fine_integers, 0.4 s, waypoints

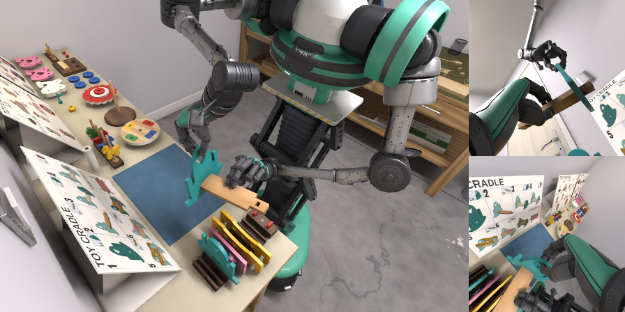R 455 -7 315, -7 11 -99, 29 -95 -13, 5, tips 15 36 124, 23 56 125, 6 55 125, -10 43 56, -22 42 51. L 411 70 214, 98 21 -2, -4 10 -99, 8, tips 15 -36 125, 23 -58 125, 7 -59 125, -10 -43 56, -22 -42 51. Base. Camera 721 341 747, -52 -46 -72, -71 71 6
45471,-655,31479,-29886,-4475,836,459,1505,3619,12426,2303,5640,12541,601,5516,12521,-1011,4300,5586,-2229,4207,5102,41142,6957,21357,-12461,11217,-9651,758,1513,-3573,12454,2341,-5806,12530,662,-5856,12471,-1012,-4326,5578,-2188,-4159,5134,0,0,0

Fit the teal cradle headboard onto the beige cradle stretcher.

45457,-645,31497,-29876,-4475,836,0,1551,4804,12036,2222,5157,12383,543,4988,12317,-1021,4317,5575,-2172,4166,5105,41141,6468,20573,-13112,10602,-10351,0,1677,-4769,12064,2251,-5140,12330,606,-5478,12346,-1025,-4356,5553,-2117,-4070,5218,15,-22,2
